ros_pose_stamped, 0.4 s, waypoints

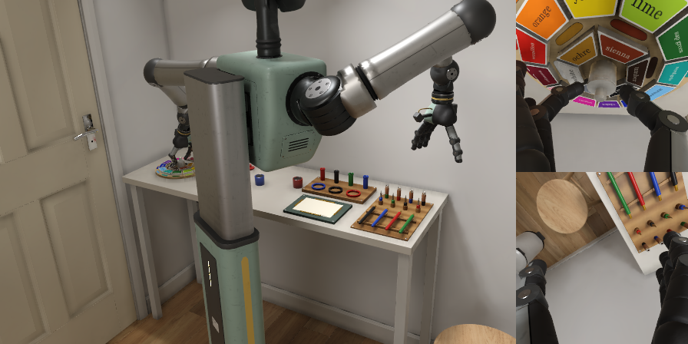R 522 -155 274, 0 0 -100, 0 100 0, 126, tips 0 -75 145, 23 74 147, 0 74 147, -23 74 147. L 47 847 52, -7 41 -91, -96 -28 -5, 40, tips 0 29 145, 23 -85 141, 0 -28 147, -23 -86 141. Base. Camera -577 -1132 797, 42 83 -38, 88 -47 -6
right_pose: {position: {x: 0.5225, y: -0.1548, z: 0.2738}, orientation: {x: 0.000, y: 1.000, z: 0.001, w: 0.001}}
right_gripper: {position: 0.1261}
right_thumb: {thumb_x: 0.0000, thumb_y: -0.0753, thumb_z: 0.1451}
right_index: {index_x: 0.0230, index_y: 0.0737, index_z: 0.1467}
right_middle: {middle_x: 0.0000, middle_y: 0.0737, middle_z: 0.1467}
right_ring: {ring_x: -0.0230, ring_y: 0.0737, ring_z: 0.1467}
left_pose: {position: {x: 0.0470, y: 0.8471, z: 0.0524}, orientation: {x: -0.786, y: 0.580, z: 0.154, w: 0.146}}
left_gripper: {position: 0.0400}
left_thumb: {thumb_x: 0.0000, thumb_y: 0.0294, thumb_z: 0.1452}
left_index: {index_x: 0.0230, index_y: -0.0854, index_z: 0.1414}
left_middle: {middle_x: 0.0000, middle_y: -0.0283, middle_z: 0.1469}
left_ring: {ring_x: -0.0230, ring_y: -0.0862, ring_z: 0.1414}
base: {forward: 0.0000, left: 0.0000, turn_left: 0.000}

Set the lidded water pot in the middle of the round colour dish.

right_pose: {position: {x: 0.5225, y: -0.1554, z: 0.2738}, orientation: {x: 0.000, y: 1.000, z: 0.001, w: 0.001}}
right_index: {index_x: 0.0230, index_y: 0.0736, index_z: 0.1468}
right_middle: {middle_x: 0.0000, middle_y: 0.0736, middle_z: 0.1468}
right_ring: {ring_x: -0.0230, ring_y: 0.0736, ring_z: 0.1468}
left_pose: {position: {x: 0.0425, y: 0.8218, z: 0.1304}, orientation: {x: -0.792, y: 0.585, z: 0.127, w: 0.120}}
left_gripper: {position: 0.0465}
left_thumb: {thumb_x: 0.0000, thumb_y: 0.0328, thumb_z: 0.1452}
left_index: {index_x: 0.0230, index_y: -0.1013, index_z: 0.1304}
left_middle: {middle_x: 0.0000, middle_y: -0.0311, middle_z: 0.1469}
left_ring: {ring_x: -0.0230, ring_y: -0.1014, ring_z: 0.1297}
base: {forward: 0.0000, left: 0.0001, turn_left: 0.000}
